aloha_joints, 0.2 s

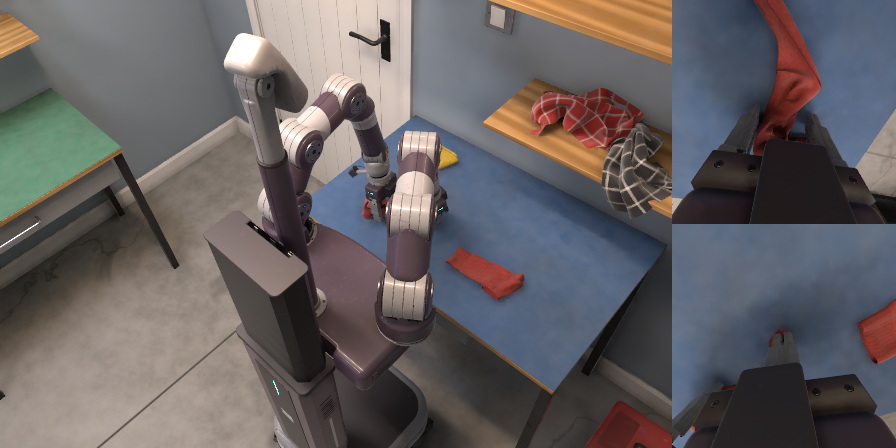R joints -34 42 27 82 -28 22 75, 462 38 788, 22 -7 -97, -27 -96 0, 2. L joints 4 28 40 98 30 17 -117, 399 179 779, 1 -15 -99, -100 -9 1, 67. Torso joints 661. Base. Camera -427 -601 2066, 41 51 -76, 71 -70 -9
[0.064, 0.488, 0.690, 1.704, 0.516, 0.298, -2.044, 0.71, -0.598, 0.730, 0.475, 1.439, -0.487, 0.389, 1.311, 0.02, 0.661, 0.000, 0.000, 0.000]

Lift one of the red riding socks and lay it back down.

[0.062, 0.495, 0.696, 1.696, 0.525, 0.292, -2.051, 0.72, -0.598, 0.728, 0.480, 1.434, -0.509, 0.391, 1.330, 0.01, 0.661, 0.000, 0.000, 0.000]
